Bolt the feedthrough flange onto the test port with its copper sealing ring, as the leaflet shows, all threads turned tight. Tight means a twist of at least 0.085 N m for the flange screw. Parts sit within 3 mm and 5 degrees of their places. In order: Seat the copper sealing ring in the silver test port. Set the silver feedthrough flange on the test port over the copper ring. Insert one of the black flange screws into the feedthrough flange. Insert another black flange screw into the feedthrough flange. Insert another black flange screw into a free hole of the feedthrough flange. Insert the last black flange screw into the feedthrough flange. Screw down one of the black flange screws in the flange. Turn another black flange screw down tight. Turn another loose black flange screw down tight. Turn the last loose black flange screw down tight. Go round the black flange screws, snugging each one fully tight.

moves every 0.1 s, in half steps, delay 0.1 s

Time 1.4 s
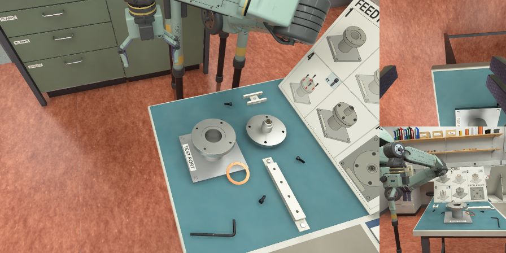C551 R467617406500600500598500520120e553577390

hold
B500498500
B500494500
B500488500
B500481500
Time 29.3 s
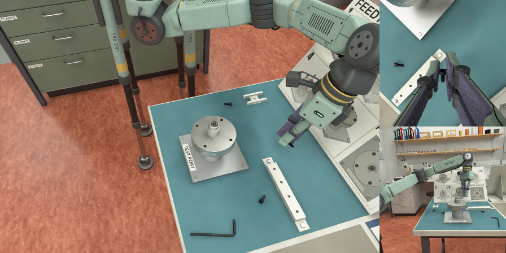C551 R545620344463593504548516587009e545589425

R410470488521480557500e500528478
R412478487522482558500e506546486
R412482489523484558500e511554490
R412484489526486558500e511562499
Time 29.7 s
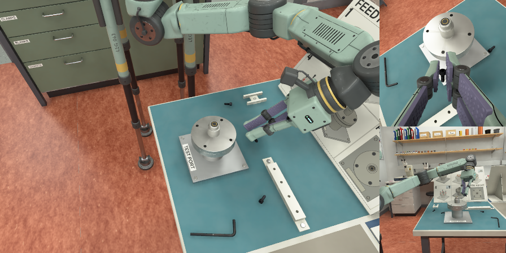C551 R526613342428569507526518595009e544594421

R419490488526488558500e512568497
R429498490527490556500
R448508494523494547500
R474514497516496532500
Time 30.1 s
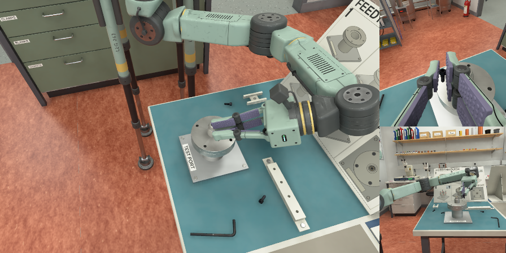C551 R509610340406531510513506599009e547608420

R488518499509498518500
R496518500
hold
R500504500
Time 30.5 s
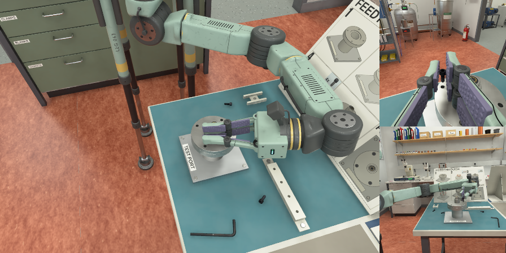C551 R505614339402516510511500599009e547616421

hold
hold
hold
R500504500
R500508500
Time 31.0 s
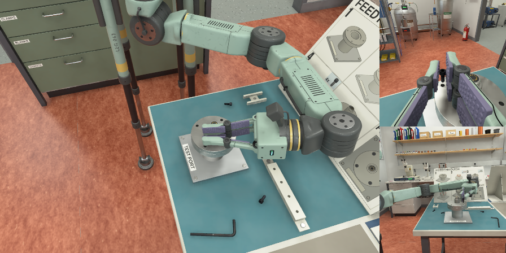C551 R505614339402516510511500599009e547617421

R500510500
R500510500
R500510500
R500508500
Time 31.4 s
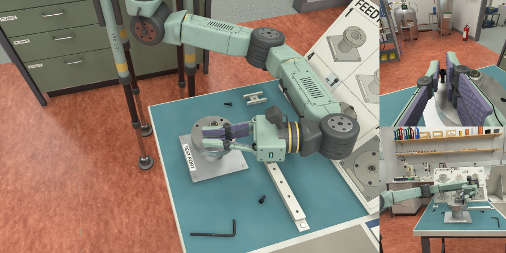C551 R505616339402516510511500599009e547618421

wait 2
R500500500
hold
R500500500501500502510
R500500500501500502506
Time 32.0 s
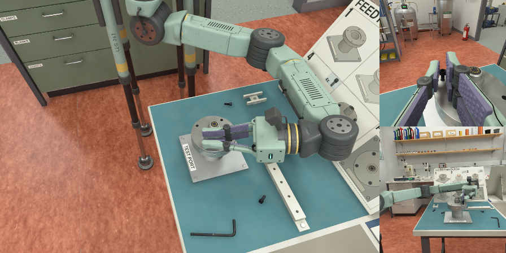C551 R505617339402516510511500599009e547618421

hold
hold
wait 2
R500484500
R501468497502498495500e501470497
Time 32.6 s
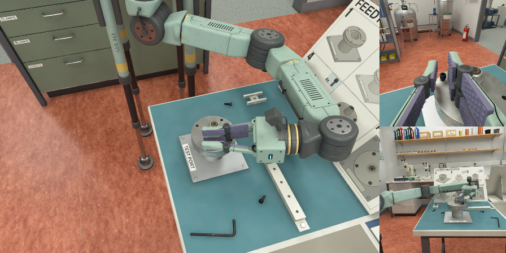C551 R505617339402515511511500599015e547619421

R507470492513496476500e496436495
R516484483526492456503e488412479
R529496473531488445500e475404472
R535502467529484441500
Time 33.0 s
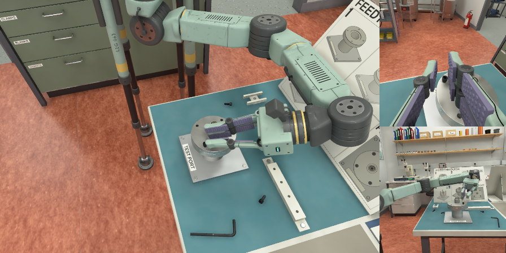C551 R508612337407536510505486599018e546607419

R540510463529480440500
R543514459526476439500
R544520459524472439500
R545524460520468439500
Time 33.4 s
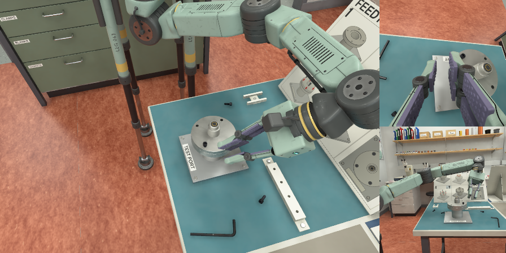C551 R516614328430571507479469593018e538589411

R545528460515466439500
R547534459512464438500
R543546461511462439500e473470486
R541556465507460441500e490492494
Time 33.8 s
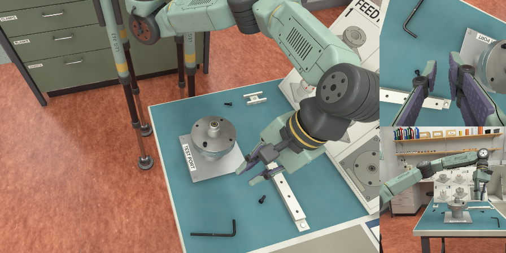C551 R526620320466594504443477579018e530579405

R531562476501466451500e508510503
R519562484497474461500e516520506
R509548491498486477500e515524504
R503526496e510518502
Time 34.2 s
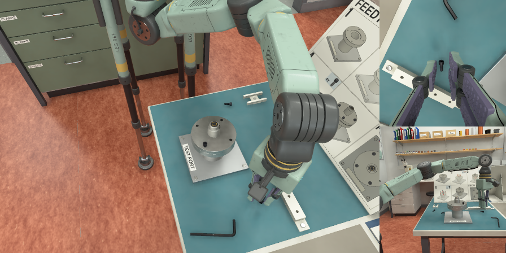C551 R532633315498600500423498563018e530580405

R500510500e505510502
hold
hold
hold
R498510501500498500500
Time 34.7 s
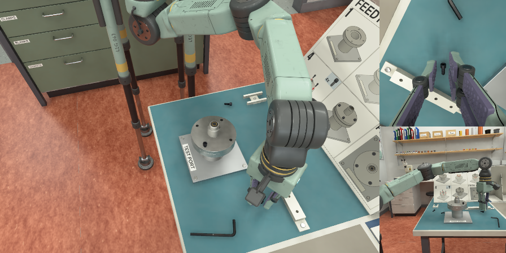C551 R532635315500600500422500563018e531582405

R498520501500496500500
R500522500
R500518500
R500514500
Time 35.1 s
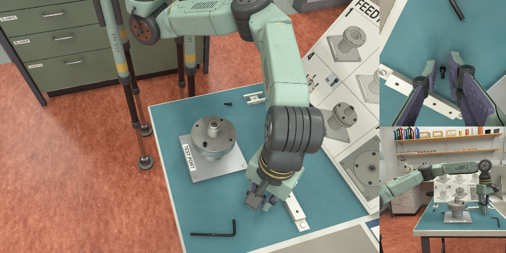C551 R532639315500600500421500561018e532583405

R500510500
R500506500
hold
R501502502500500500491
R501502502500500500491
